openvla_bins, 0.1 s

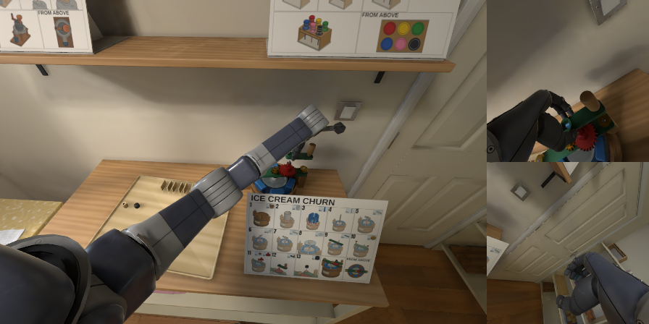R 471 150 303, 39 54 75, 52 -80 31, 41, tips 15 19 125, 21 75 126, 4 74 125, -12 74 122, -27 77 110. L 186 -31 731, -1 73 68, 3 68 -73, 24, tips 14 -27 124, 24 -65 125, 5 -65 125, -10 -43 56, -22 -41 51. Base. Camera 1597, 0 -72 -69

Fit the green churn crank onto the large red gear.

128 128 128 128 128 128 109 128 128 128 128 128 128 128 128 128 128 128 128 128 128 128 129 132 129 125 128 130 24 128 128 128 128 128 128 128 128 128 128 128 128 128 128 128 128 128 128
